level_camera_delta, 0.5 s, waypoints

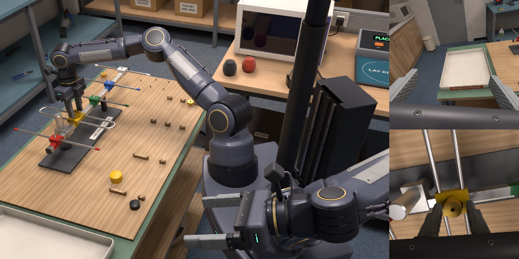R -425 824 1141, 1 100 0, 39 0 92, 37. L 17 551 435, -93 31 18, 27 27 93, 110. Base. Camera 972, 1 62 78, 100 -1 0

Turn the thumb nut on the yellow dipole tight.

R499500499500487500478 L500500500 B500500500
